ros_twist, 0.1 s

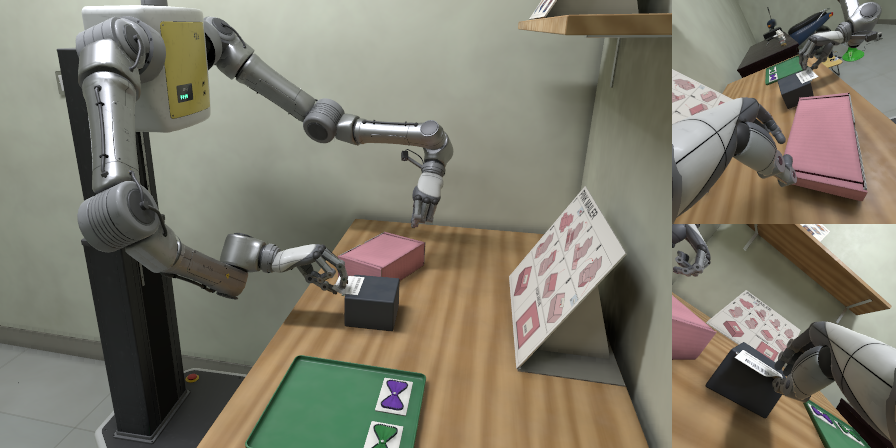R 539 -204 889, 71 0 -71, 71 -1 71, 12, tips 16 37 134, 26 65 135, 7 64 135, -11 43 71. L 684 124 921, -23 -8 -97, -11 99 -5, 10, tips 17 -32 122, 18 -69 123, 7 -47 80, -11 -44 71. Base. Camera 764 -1250 1430, -20 92 -35, 98 21 -1

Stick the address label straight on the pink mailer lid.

right_twist: {linear: {x: -0.002, y: 0.001, z: 0.009}, angular: {x: 0.00, y: 0.00, z: 0.00}}
right_gripper: {position: 0.005}
right_thumb: {thumb_x: 0.002, thumb_y: 0.015, thumb_z: -0.002}
right_index: {index_x: 0.000, index_y: -0.016, index_z: 0.001}
right_middle: {middle_x: 0.000, middle_y: -0.017, middle_z: 0.000}
right_ring: {ring_x: 0.000, ring_y: 0.000, ring_z: 0.000}
left_twist: {linear: {x: 0.000, y: 0.000, z: 0.000}, angular: {x: 0.00, y: 0.00, z: 0.00}}
left_gripper: {position: 0.009}
left_thumb: {thumb_x: 0.000, thumb_y: 0.000, thumb_z: 0.000}
left_index: {index_x: 0.000, index_y: 0.000, index_z: 0.000}
left_middle: {middle_x: 0.000, middle_y: 0.000, middle_z: 0.000}
left_ring: {ring_x: 0.000, ring_y: 0.000, ring_z: 0.000}
cmd_vel: {linear: {x: 0.000, y: 0.000}, angular: {z: 0.00}}
